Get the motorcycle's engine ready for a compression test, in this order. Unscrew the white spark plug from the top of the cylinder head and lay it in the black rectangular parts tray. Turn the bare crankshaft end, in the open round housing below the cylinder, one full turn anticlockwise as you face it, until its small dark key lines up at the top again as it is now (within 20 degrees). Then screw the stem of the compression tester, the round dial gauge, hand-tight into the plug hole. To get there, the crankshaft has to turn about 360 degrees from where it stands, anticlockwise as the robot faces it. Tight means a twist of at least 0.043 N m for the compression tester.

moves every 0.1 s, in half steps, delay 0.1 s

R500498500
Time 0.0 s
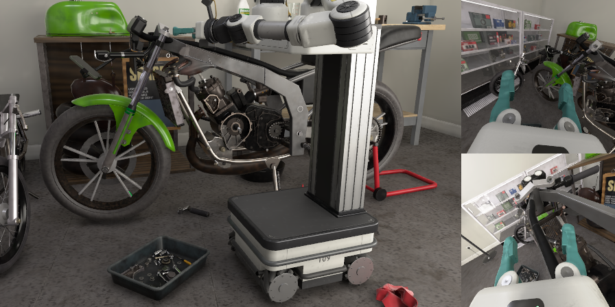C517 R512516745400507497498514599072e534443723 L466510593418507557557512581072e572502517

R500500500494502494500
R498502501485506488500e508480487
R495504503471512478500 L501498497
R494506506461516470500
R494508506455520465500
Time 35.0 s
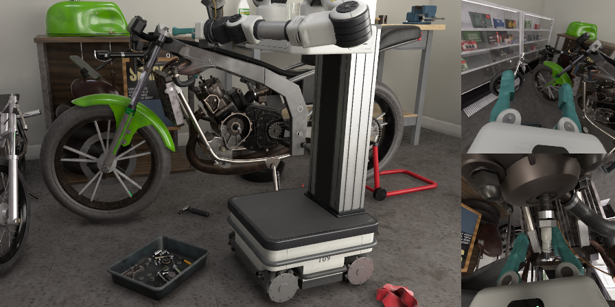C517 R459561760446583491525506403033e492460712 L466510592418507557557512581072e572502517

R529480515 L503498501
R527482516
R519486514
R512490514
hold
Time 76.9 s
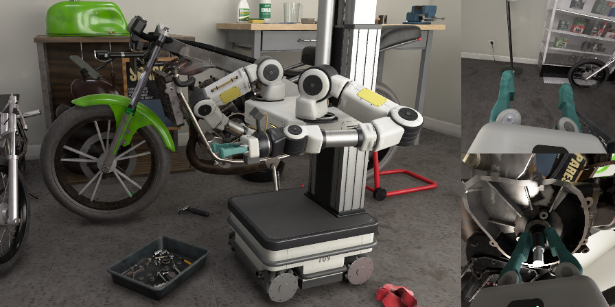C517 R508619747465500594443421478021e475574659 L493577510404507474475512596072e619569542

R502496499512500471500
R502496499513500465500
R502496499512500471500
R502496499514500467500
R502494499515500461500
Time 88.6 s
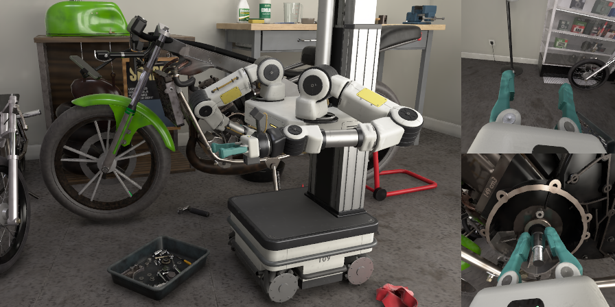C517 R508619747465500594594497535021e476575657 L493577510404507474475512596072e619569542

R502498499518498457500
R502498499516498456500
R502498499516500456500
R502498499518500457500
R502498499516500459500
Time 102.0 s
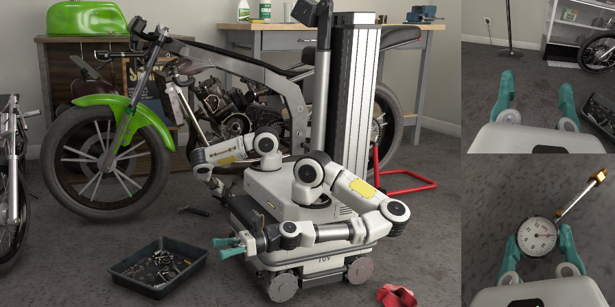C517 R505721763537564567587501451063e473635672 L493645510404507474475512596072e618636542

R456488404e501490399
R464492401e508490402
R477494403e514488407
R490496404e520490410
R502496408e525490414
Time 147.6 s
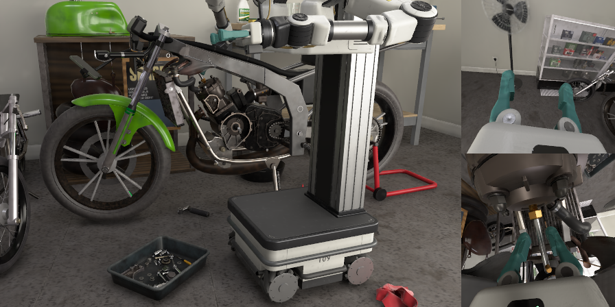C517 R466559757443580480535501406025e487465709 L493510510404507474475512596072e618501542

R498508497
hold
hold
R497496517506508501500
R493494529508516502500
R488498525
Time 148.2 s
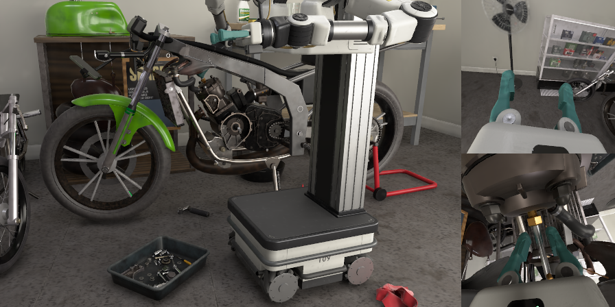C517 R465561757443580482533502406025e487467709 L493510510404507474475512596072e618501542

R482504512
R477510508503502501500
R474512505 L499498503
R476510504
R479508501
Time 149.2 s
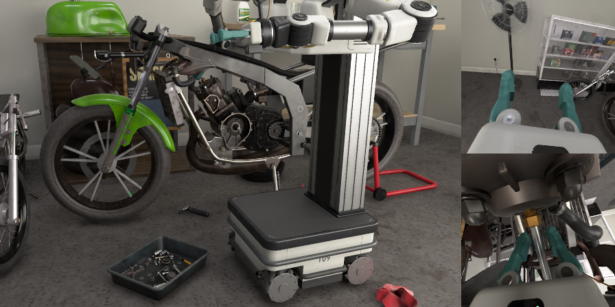C517 R462563755443580479535500406025e486468708 L493510510404507474475512596072e618501542

R518490491
R521488499
R524486501
R527484501
R523486502500502500500
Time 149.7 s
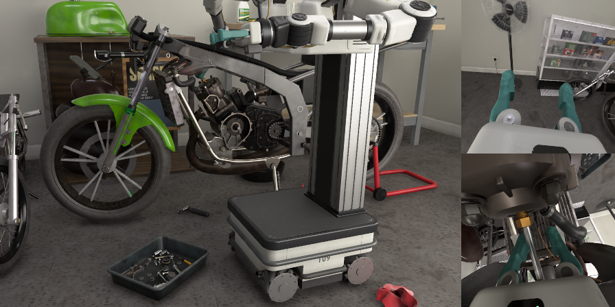C517 R465562753446580474540497409027e486467708 L492510510404507474475512596072e619501542

R509492511503508501500
R497496521507516503500
R489498534510520505500
R485500539510520505500 L500500500
R484504527508514502500
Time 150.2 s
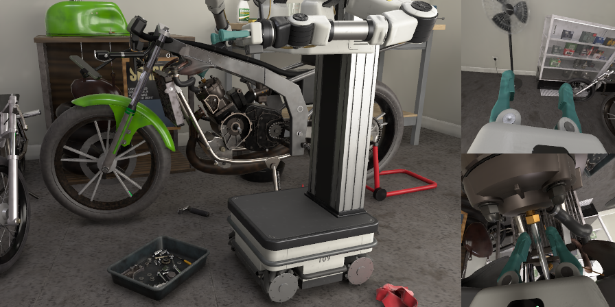C517 R466560758442580483531503405025e487466709 L493510510404507474475512596072e619501542

R482508512
R476512506503502501500 L498498501
R473514506
R476512504
R481510500
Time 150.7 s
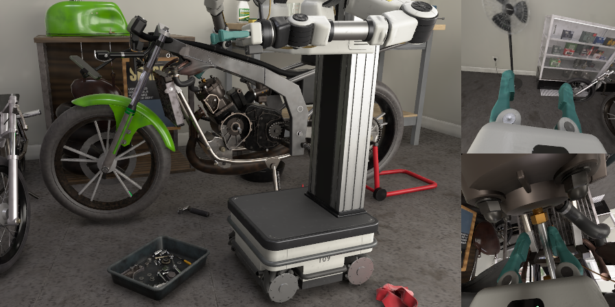C517 R462562759441580487527504404027e486468709 L493510510404507474475512596072e619501542

R497502488497492499500
R514496474493484497500
R524494460490478495500
R522494457488480496500 L502500499
R520492472491486497500
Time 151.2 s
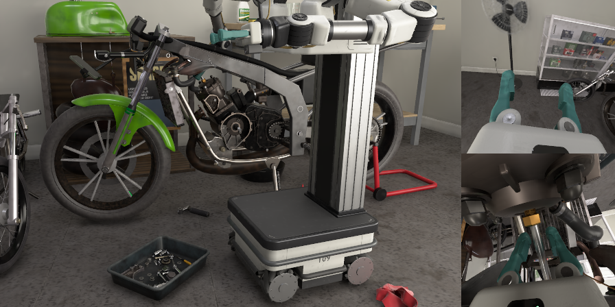C517 R462563755444580480534501406025e485468708 L493510510404507474475512596072e618501542

R518490491
R521488499
R524486501
R527484501
R523486502500502500500
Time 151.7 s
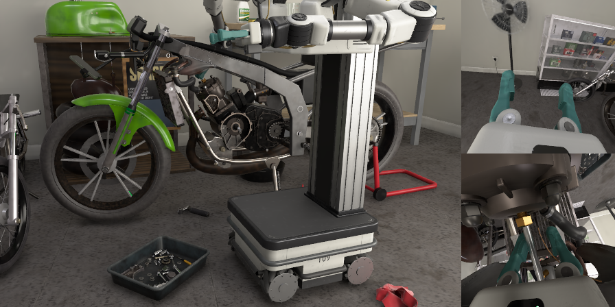C517 R466561753446580474540497408027e486467709 L492510510404507474475512596072e618501542

R509492511503508501500
R498494523508516502500
R490498533510520505500
R486500538512520504500
R484506527
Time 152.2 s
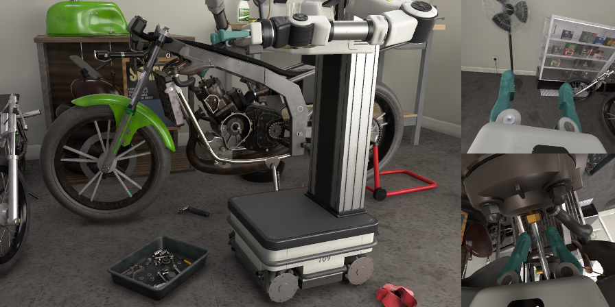C517 R466560757443580482532501405025e487466709 L493510510404507474475512596072e619501542

R482508512 L500500500
R476512506503502501500
R474512505 L499498503
R476510504
R481508500
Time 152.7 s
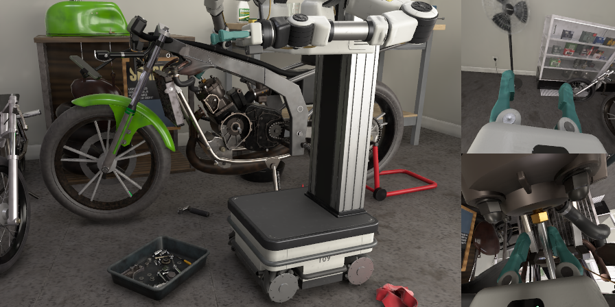C517 R462563759441580487527504404027e486468709 L493510510404507474475512596072e619501542

R497502488497492499500
R513496472492484498500
R524494460488478496500 L500498500
R523494459488480496500
R520492472492486495500
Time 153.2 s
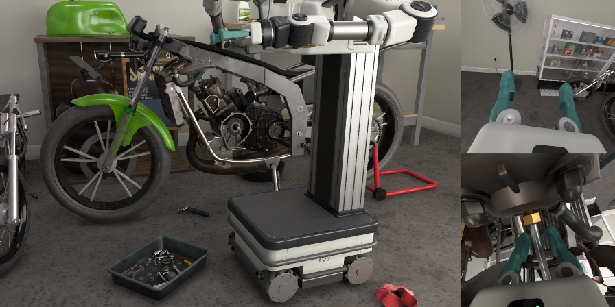C517 R463563754444580478536499407025e485468708 L493510510404507474475512596072e618501542

R518492491
R522488497 L502500499
R524486501
R527484501
R523486499
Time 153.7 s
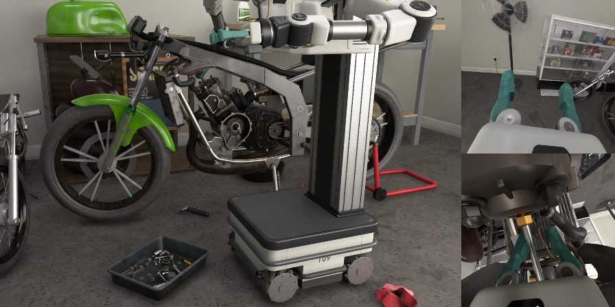C517 R466562753446580474540497409027e486467709 L492510510404507474475512596072e619501542

R518488495
R516492492497500499497
R512494490
L502500496
hold
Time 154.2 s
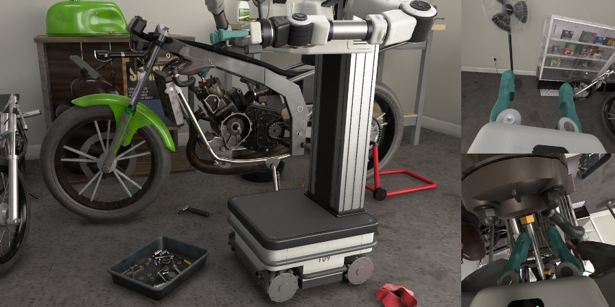C517 R468560754446580474539497408028e487466709 L493510510404507474475512596072e619501542

hold
hold
R497502502503506501500
R487504516507514503500
R484502530510518505500
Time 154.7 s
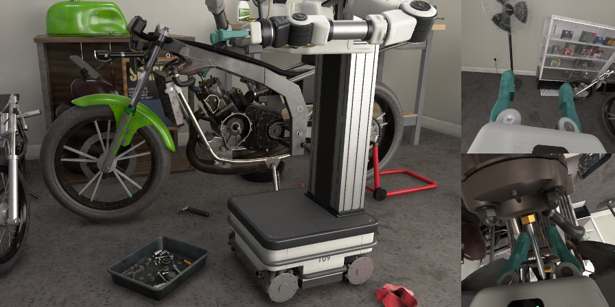C517 R467561755445580477537499407025e487466709 L493510510404507474475512596072e619501542

R484500537512518504500
R484504527508514502500
R480508510 L502500499
R476512506
R474512505 L498498504
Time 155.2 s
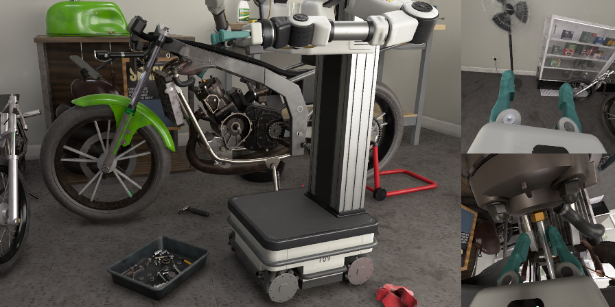C517 R464561759441580487527504404027e487467709 L493510509404507474475512596072e619501542

R479510504
R481508500501498502500 L501498502
R497504488497492499500
R513496472492484498500 L500498500
R524494460490480495500
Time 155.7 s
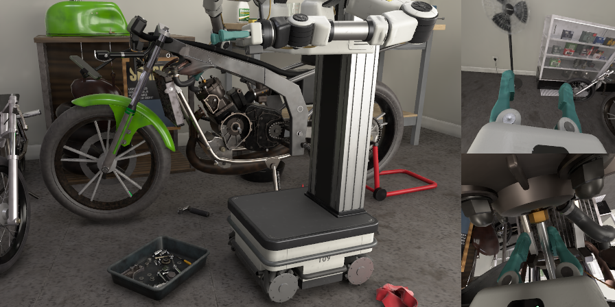C517 R460564758441580486528504404025e486469708 L493510510404507474475512596072e619501542

R522492457488480496500
R520492472492486495500 L502500499
R518490491496492498500
R522488497
R526486500
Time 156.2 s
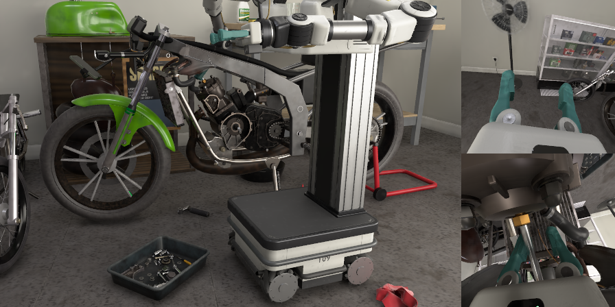C517 R464563752446580474540497408026e485468708 L492510511404507474475512596072e619501542

R527484501
R523486502500502500500
R508492509503508501500
R497494521507516503500
R490496533509520503500
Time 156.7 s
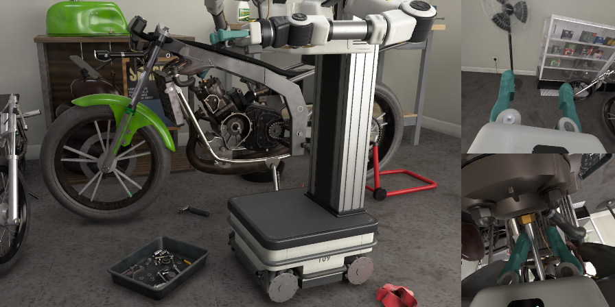C517 R467561754445580475539498408026e486467709 L492510510404507474475512596072e619501542

R487500539510520505500
R484506527508514502500
R482508512 L499500498
R476512506
R473514506 L498498504
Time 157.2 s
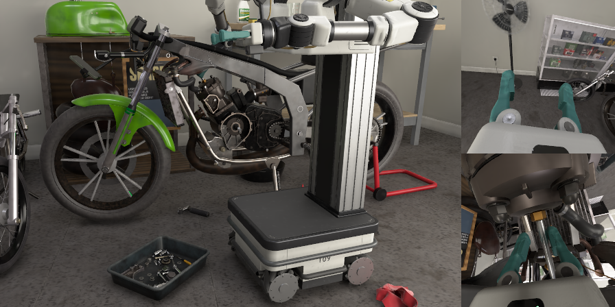C517 R465561759442580487527504404027e487467709 L493510509404507474475512596072e619501542

R476512504
R481510500501500502500 L501498502
R497502488497492499500
R514496474492484498500
R524492460488478496500
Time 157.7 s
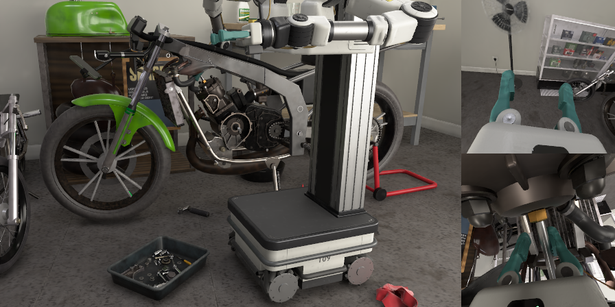C517 R461564757442580485530503405025e485469708 L493510510404507474475512596072e618501542

R525494458488480496500
R520492472493486497500
R518492491
R522490497
R526486500499500498500
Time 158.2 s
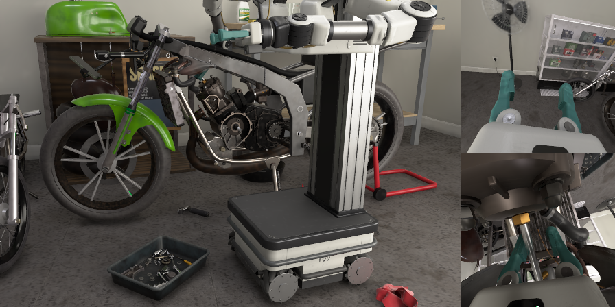C517 R464563752446580474540497409026e485468708 L492510510404507474475512596072e619501542

R527484501
R525486498
hold
R518490495
R517490494
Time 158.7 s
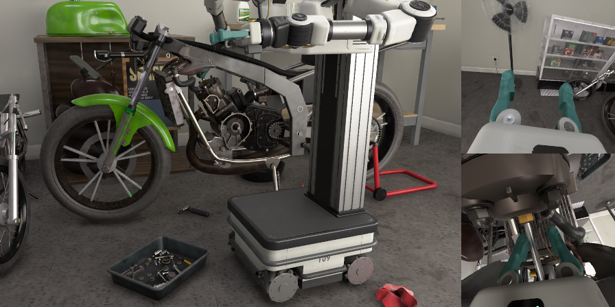C517 R466562753446580473541497409028e486467709 L492510510404507474475512596072e619501542

hold
hold
hold
R510496489497500499508
hold
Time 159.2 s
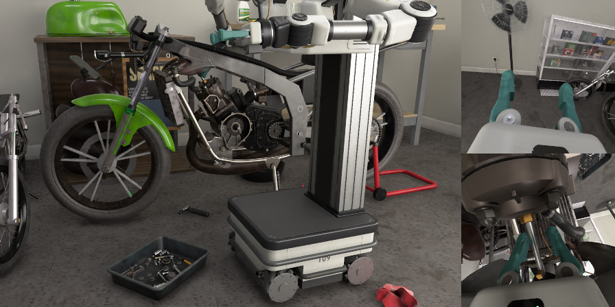C517 R468561754446580474540498408028e487467709 L492510510404507474475512596072e619501542

R504498495500502500500
R494500509506510501500
R486502523509516503500
R484500537510520505500
R483502533509516503500
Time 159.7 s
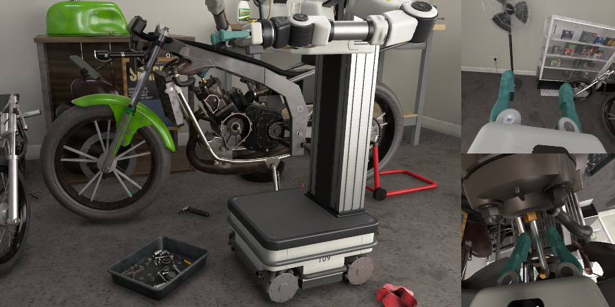C517 R466561757443580482533502406026e487467709 L493510510404507474475512596072e619501542

R484504515506510501500 L500498500
R478510507
R472514504
R470516505
R473514503 L498498504
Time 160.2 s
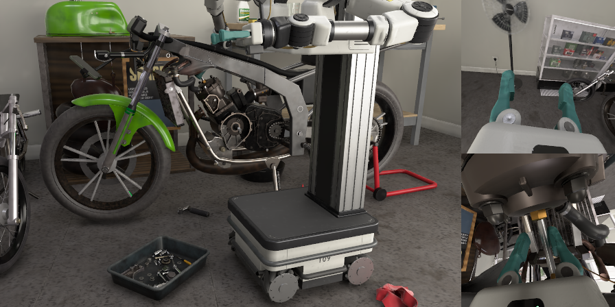C517 R463563759442580487527504404027e486468709 L493510510404507474475512596072e619501542

R481510493500496500500 L498498501
R499504479494490499500
R516498466491482497500 L498500501
R524496456489480498500
R522492464492482498500 L502500499
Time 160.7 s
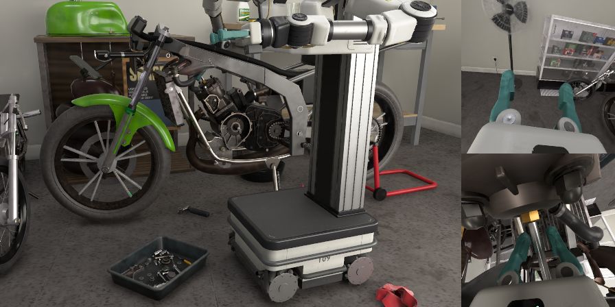C517 R462564755444580479534500406026e485469708 L492510510404507474475512596072e618501542

R520492482
R521490496
R526486500499500498500
R527484501
R528484503
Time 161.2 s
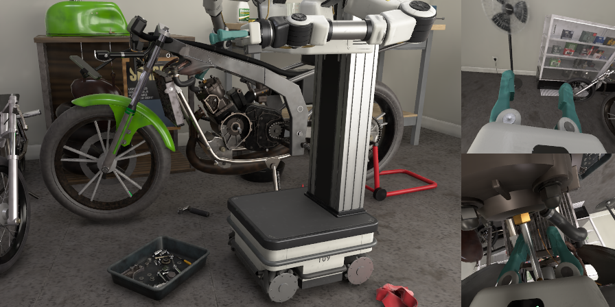C517 R465562752446580473541497409028e485468708 L492510510404507474475512596072e618501542

R527484501
hold
L505500497
hold
hold
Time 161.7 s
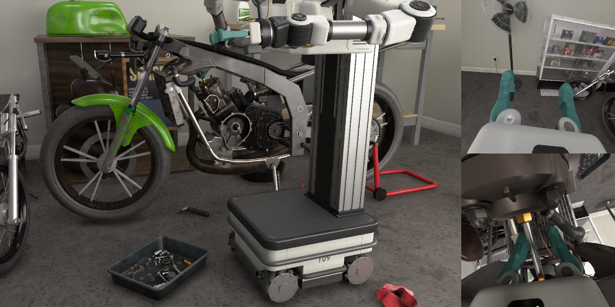C517 R466561753446580473541497409028e486467709 L492510510404507474475512596072e619501542

R507494510504508499500
R501492523507516500500
R509476525
R516458518504508502500
R525446512
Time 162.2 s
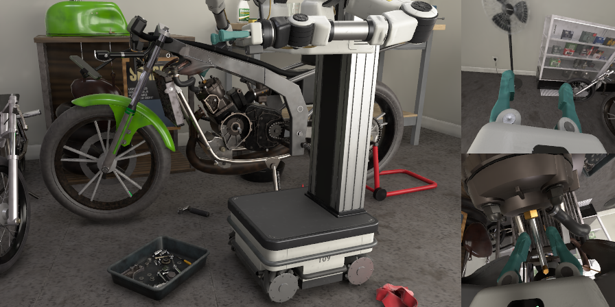C517 R468559757444580480534500406026e487466709 L493510510404507474475512596072e619501542

R530436509502502499512
R536426508502502496500
R538418506504504495528
R542410506506506494500
R545402507507508493516
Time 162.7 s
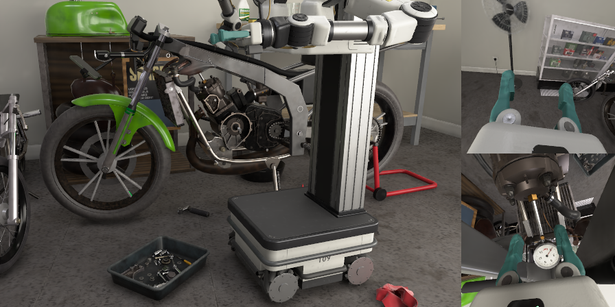C517 R477540759445582485531503405054e489452705 L493510510404507474475512596072e619501542

R544404505507508493500
R539414505506508494506
R529434505503506493500
R521452503502504496500
R510474501
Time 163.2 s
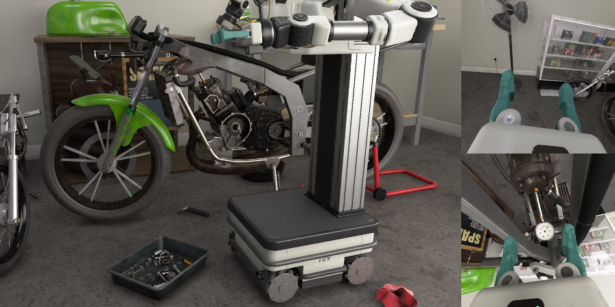C517 R485522760448585492525506403072e491441699 L493510510404507474475512596072e618501542

hold
R500498500
hold
hold
hold
